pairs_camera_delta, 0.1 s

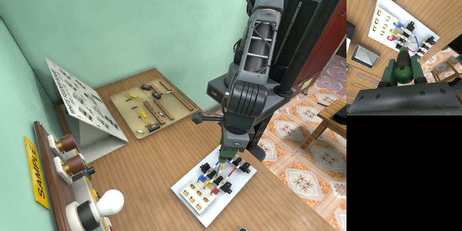R 158 94 562, -2 69 72, 11 -72 69, 31. Base. Camera 1484, 0 -70 -72

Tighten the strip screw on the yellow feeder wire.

position x=+0 y=-1 z=+0 rotation rx=+0.0 ry=-21.4 rz=-22.2 grip=-9 | base forward=+0 left=+0 turn_left=+0.0
